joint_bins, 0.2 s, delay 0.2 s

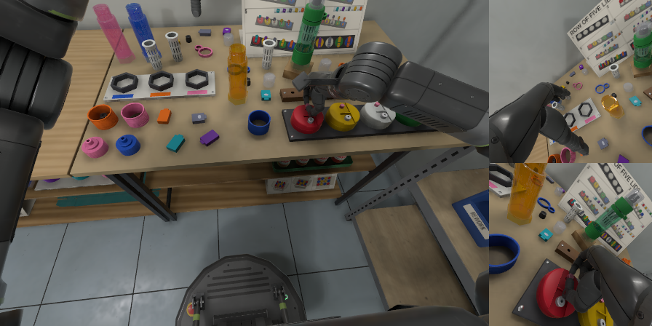R joints 85 57 -73 118 49 -76 61, 542 -229 841, 7 0 -100, 100 0 7, 1, tips 18 35 106, 18 57 107, 6 45 64, -10 42 57, -22 41 52. L joints 104 6 -47 74 44 -111 46, 604 26 1077, 0 0 -100, -100 0 0, 96, tips 15 12 123, 21 -106 124, 4 -106 125, -13 -107 122, -28 -104 102. Torso joints 170. Base. Camera 159 -10 1233, 50 -7 -86, -10 -99 2

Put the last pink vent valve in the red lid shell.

127 128 128 128 127 128 128 1 128 128 128 128 128 128 128 128 128 128 128 128 128 128 128 128 128 128 128 128 128 128 255 128 128 128 128 128 128 128 128 128 128 128 128 128 128 128 128 128 128 128
